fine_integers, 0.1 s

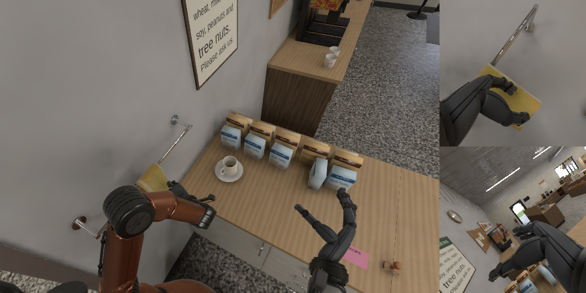R 417 -208 700, 69 72 5, 71 -69 10, 81, tips 13 -10 103, 18 89 104, 3 90 105, -11 90 102. L 411 273 315, 11 59 -80, -23 -77 -59, 48, tips 12 -9 104, 20 -69 105, 5 -70 105, -8 -33 56. Camera 153 -143 1147, 52 35 -78, 49 -87 -6
41744,-20750,70009,-16816,-8235,-18554,8060,1251,-1033,10330,1776,8897,10428,329,8961,10529,-1056,8988,10218,41144,27292,31458,-24799,3376,-439,4840,1230,-877,10409,2040,-6946,10501,529,-7010,10519,-824,-3339,5558

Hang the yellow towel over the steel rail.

41736,-20807,70003,-16807,-8236,-18553,8060,1251,-1032,10330,1776,8897,10428,329,8961,10529,-1056,8988,10219,42368,23059,32727,-24795,3370,-422,5399,1235,-590,10409,2040,-7249,10501,527,-7262,10520,-825,-3336,5565
